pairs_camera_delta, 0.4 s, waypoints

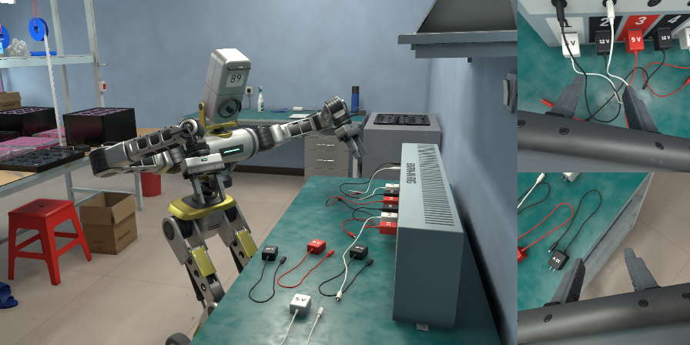R -129 72 1241, 31 93 -22, -85 16 -50, 54. L 386 -71 1699, 47 88 -8, -58 23 -78, 54. Base. Camera 605, -3 -96 -27

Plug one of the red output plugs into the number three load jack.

R: position x=+0 y=+0 z=+0 | L: position x=+1 y=+0 z=+0 rotation rx=+0.1 ry=-0.1 rz=+0.0 | base forward=+0 left=+0 turn_left=+1.8
